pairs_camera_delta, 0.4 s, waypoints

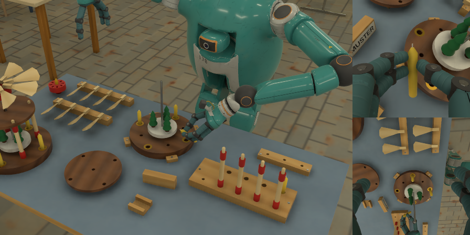R -287 -311 1385, 4 82 58, 49 -52 70, 115, tips 0 -67 146, 12 65 146, -12 65 147. L 38 50 1348, -77 49 40, -7 -69 72, 9, tips 0 15 145, 12 -12 146, -12 -10 147. Base. Camera 1709, 0 -81 -59

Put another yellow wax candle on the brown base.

R: position x=-1 y=+1 z=+0 rotation rx=+0.1 ry=+0.0 rz=+0.0 grip=+1 thumb thumb_x=+0 thumb_y=-1 thumb_z=+0 index index_x=+0 index_y=+0 index_z=+0 middle middle_x=+0 middle_y=+0 middle_z=+0 | L: position x=+4 y=-40 z=+14 rotation rx=-4.5 ry=-15.5 rz=+20.1 grip=-9 thumb thumb_x=+0 thumb_y=-8 thumb_z=-3 index index_x=+0 index_y=+6 index_z=-2 middle middle_x=+0 middle_y=+7 middle_z=-3 | base forward=+0 left=+0 turn_left=+0.0
